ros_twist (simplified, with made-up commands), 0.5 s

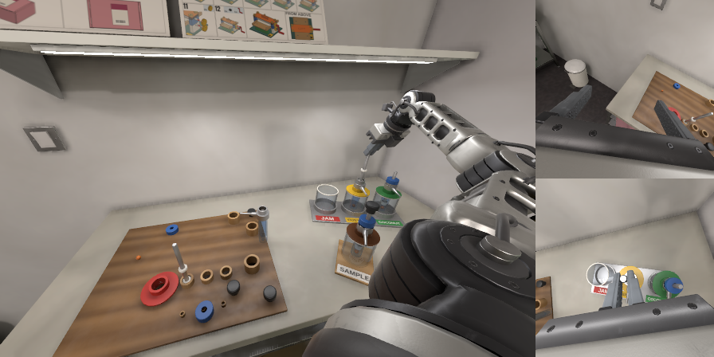R 245 -791 1140, 43 -30 -85, -56 -83 0, 10. L 450 248 1169, 82 -17 -54, -20 -98 1, 110. Base. Head -48 29. Camera 101 -67 1372, 59 -65 -48, -74 -67 0

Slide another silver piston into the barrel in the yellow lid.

right_twist: {linear: {x: 0.001, y: 0.001, z: -0.146}, angular: {x: 0.00, y: 0.00, z: 0.00}}
right_gripper: {position: 0.000}
left_twist: {linear: {x: 0.000, y: 0.000, z: 0.000}, angular: {x: 0.00, y: 0.00, z: 0.00}}
left_gripper: {position: 0.110}
cmd_vel: {linear: {x: 0.000, y: 0.000}, angular: {z: 0.000}}
head: {pan: 0.00, tilt: 0.00}
